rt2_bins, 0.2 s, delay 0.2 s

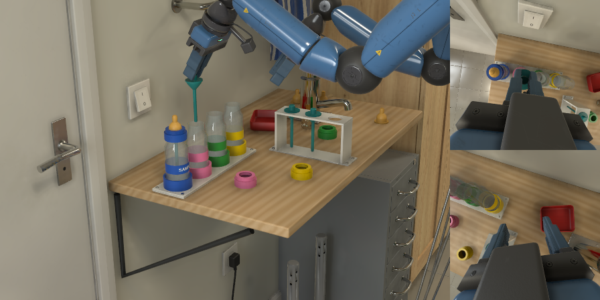R 545 -250 175, 57 10 -82, 18 -98 0, 65. L 693 40 263, 47 -17 -87, -34 -94 0, 15. Base. Camera 260 1647 731, 20 -91 -37, -98 -21 -2

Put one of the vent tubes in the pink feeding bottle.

0 128 128 128 128 128 128 78 128 128 105 128 128 128 218 128 128 128
